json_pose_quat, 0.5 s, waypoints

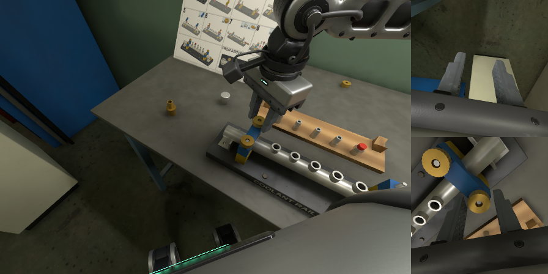R 318 -214 107, 0 0 -100, 99 17 0, 36. L 362 332 216, 8 6 -99, -56 83 0, 37. Base. Head -17 54. Camera 110 -22 388, 57 -18 -80, -30 -95 0
{"right": {"position": [0.318, -0.214, 0.107], "rotation": [0.001, 0.644, 0.765, -0.001], "gripper": 0.036}, "left": {"position": [0.362, 0.332, 0.216], "rotation": [0.049, -0.294, 0.954, 0.016], "gripper": 0.037}, "base": [0.000, 0.000, 0.000], "head": [-0.303, 0.934]}

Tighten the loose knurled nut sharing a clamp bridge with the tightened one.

{"right": {"position": [0.317, -0.215, 0.107], "rotation": [-0.001, 0.132, 0.991, 0.000]}, "left": {"rotation": [0.048, -0.294, 0.955, 0.017]}, "head": [-0.305, 0.933]}
